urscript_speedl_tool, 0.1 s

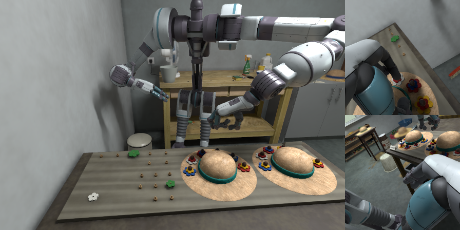R -86 339 1051, 58 62 53, 65 4 -76, 119, tips 21 -14 152, 30 130 154, 6 130 155. L 217 382 683, -3 99 13, 100 3 0, 23, tips 24 -28 134, 25 -89 135, 9 -54 92. Base. Camera 541, 0 41 91, 100 1 0

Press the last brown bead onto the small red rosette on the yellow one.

speedl(in_tool([0.000, 0.000, 0.000, 0.00, 0.00, 0.00]), a=5) # right
rq_move(0) # right
set_thumb([0.000, 0.000, 0.000]) # right
set_index([0.000, 0.000, 0.000]) # right
set_middle([0.000, 0.000, 0.000]) # right
speedl(in_tool([-0.163, 0.123, -0.095, 0.08, -0.02, -0.66]), a=5) # left
rq_move(205) # left
set_thumb([0.000, 0.000, 0.000]) # left
set_index([0.000, 0.000, 0.000]) # left
set_middle([0.000, 0.000, 0.000]) # left
set_base([0.000, 0.000, 0.00])
